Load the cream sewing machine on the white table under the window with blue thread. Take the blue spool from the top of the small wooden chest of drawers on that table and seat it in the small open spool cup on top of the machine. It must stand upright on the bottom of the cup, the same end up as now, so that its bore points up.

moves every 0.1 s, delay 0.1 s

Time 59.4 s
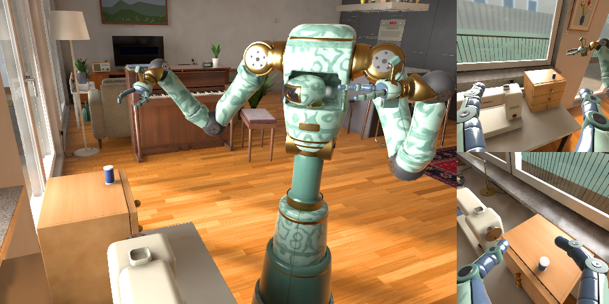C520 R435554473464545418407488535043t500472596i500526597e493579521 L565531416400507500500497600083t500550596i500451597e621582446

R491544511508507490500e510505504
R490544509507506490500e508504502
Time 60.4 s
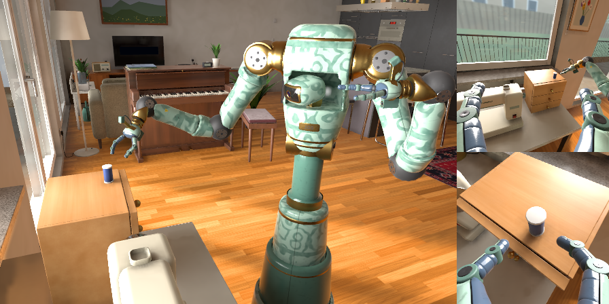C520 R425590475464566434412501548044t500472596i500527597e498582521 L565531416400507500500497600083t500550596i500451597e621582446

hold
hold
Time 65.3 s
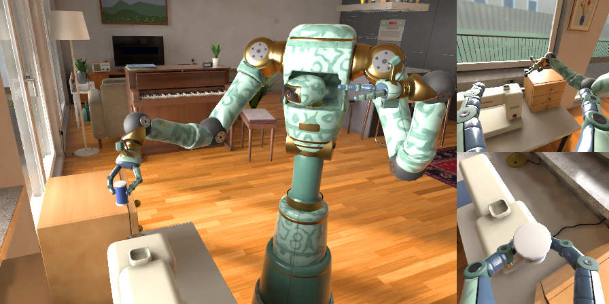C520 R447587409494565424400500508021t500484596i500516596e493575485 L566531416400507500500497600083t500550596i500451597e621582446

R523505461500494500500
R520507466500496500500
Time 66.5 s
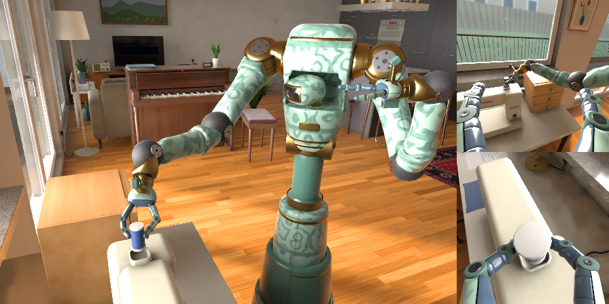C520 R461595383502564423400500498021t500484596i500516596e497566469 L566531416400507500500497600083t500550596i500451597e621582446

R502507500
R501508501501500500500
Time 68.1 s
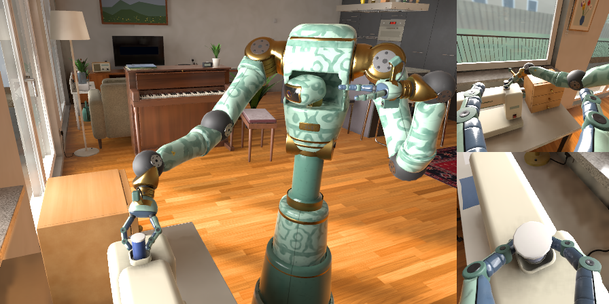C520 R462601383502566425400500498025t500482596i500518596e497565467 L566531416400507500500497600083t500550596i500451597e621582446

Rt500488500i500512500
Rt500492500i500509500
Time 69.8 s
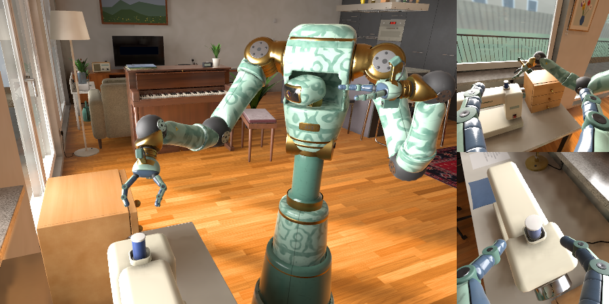C520 R461583395502566425400500498049t500470596i500530596e495573478 L566531416400507500500497600083t500550596i500451597e621582446

R500492504
hold
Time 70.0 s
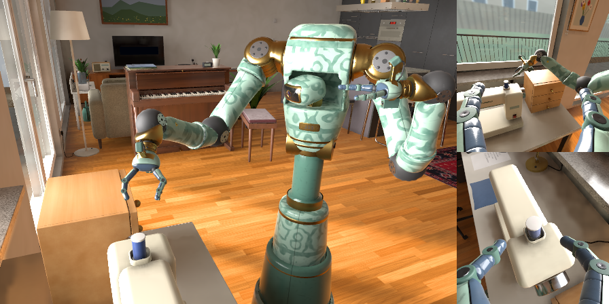C520 R461581396502566425400500498049t500470596i500530596e495572479 L566531416400507500500497600083t500550596i500451597e621582446

hold
hold
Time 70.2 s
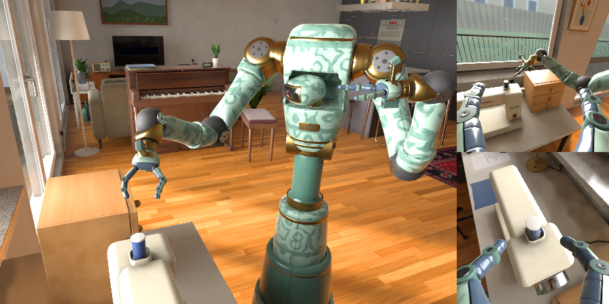C520 R461581396502566425400500498049t500470596i500530596e494572479 L566531416400507500500497600083t500550596i500451597e621582446

hold
hold
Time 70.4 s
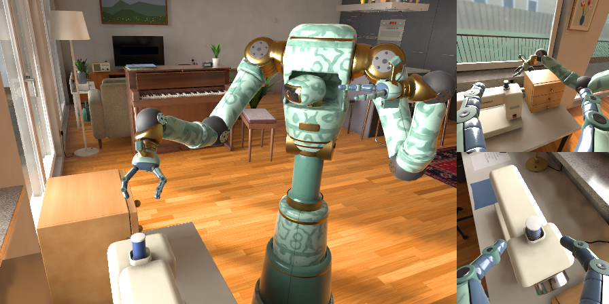C520 R461581396502566425400500498049t500470596i500530596e494572479 L566531416400507500500497600083t500550596i500451597e621582446

hold
hold
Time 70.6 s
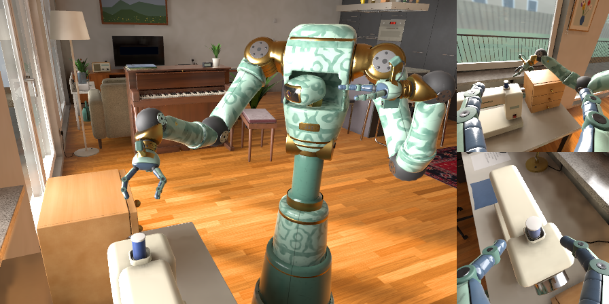C520 R461581396502566425400500498049t500470596i500530596e494572479 L566531416400507500500497600083t500550596i500451597e621582446

hold
hold
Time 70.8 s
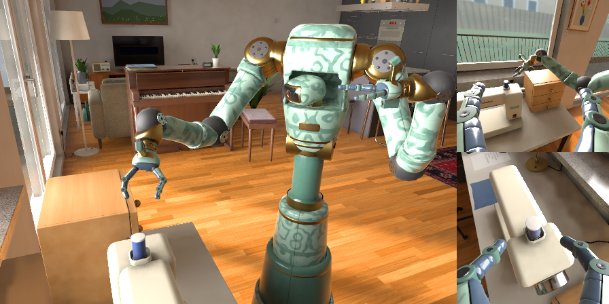C520 R461581396502566425400500498049t500470596i500530596e494572479 L566531416400507500500497600083t500550596i500451597e621582446

done
